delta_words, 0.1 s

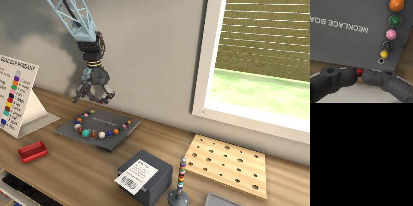R -247 401 800, 1 100 7, -96 -1 27, 4, tips 0 -17 158, 30 114 166, 0 10 160, -30 111 167. Camera 480, 2 44 90, 100 -3 0

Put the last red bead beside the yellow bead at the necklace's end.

R left 30 down 5 away 18 cw 1 close 4t500501500i500500500m500498499r500500500
